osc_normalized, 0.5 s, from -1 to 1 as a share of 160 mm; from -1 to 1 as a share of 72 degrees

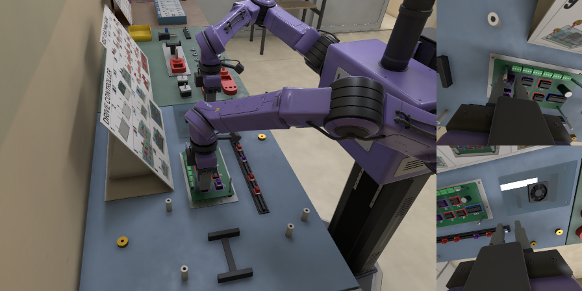R 439 -277 130, 1 0 -100, -10 -99 0, 25. L 529 -37 47, 0 0 -100, -9 -100 0, 24. Base. Camera 707 562 696, -26 -72 -64, -95 32 3

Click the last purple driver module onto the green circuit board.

[-0.228, 0.552, -0.224, 0.000, 0.000, 0.000, 0.47, -0.146, 0.472, 0.372, 0.000, 0.000, 0.000, 0.39, 0.000, 0.000, 0.000]
